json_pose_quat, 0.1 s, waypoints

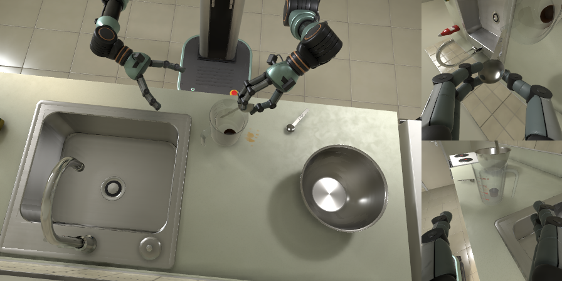R 548 -142 302, 38 86 -34, 92 -40 0, 126, tips 0 -75 145, 12 74 146, -12 73 147. L 657 98 454, 50 -63 -59, 6 71 -70, 25, tips 0 23 145, 12 -21 146, -12 -18 146. Camera 1047 2 1284, -32 1 -95, -9 100 4
{"right": {"position": [0.548, -0.142, 0.302], "rotation": [0.314, -0.685, -0.448, -0.481], "gripper": 0.126, "thumb": [0.000, -0.075, 0.145], "index": [0.012, 0.074, 0.146], "middle": [-0.012, 0.073, 0.147]}, "left": {"position": [0.657, 0.098, 0.454], "rotation": [0.251, -0.070, 0.890, -0.374], "gripper": 0.025, "thumb": [0.000, 0.023, 0.145], "index": [0.012, -0.021, 0.146], "middle": [-0.012, -0.018, 0.146]}}

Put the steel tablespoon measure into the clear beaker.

{"right": {"position": [0.548, -0.142, 0.301], "rotation": [0.314, -0.684, -0.448, -0.482], "index": [0.012, 0.074, 0.147], "middle": [-0.012, 0.074, 0.147]}, "left": {"position": [0.647, 0.087, 0.461], "rotation": [0.273, 0.088, 0.892, -0.349], "gripper": 0.011, "thumb": [0.000, 0.017, 0.143], "index": [0.012, -0.013, 0.143], "middle": [-0.012, -0.014, 0.145]}}
